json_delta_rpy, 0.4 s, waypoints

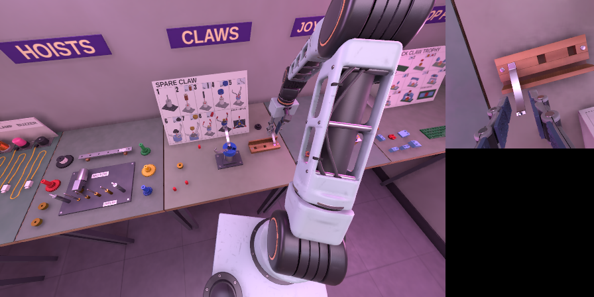R 531 -47 917, 0 0 -100, -31 95 0, 30. Camera -9 143 1519, 56 6 -83, 11 -99 0

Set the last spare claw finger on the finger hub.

{"arm": {"position": {"x": -0.9, "y": -0.1, "z": -2.3}, "rotation": {"roll": 0.0, "pitch": -0.1, "yaw": 0.0}, "grip": 0.00}}
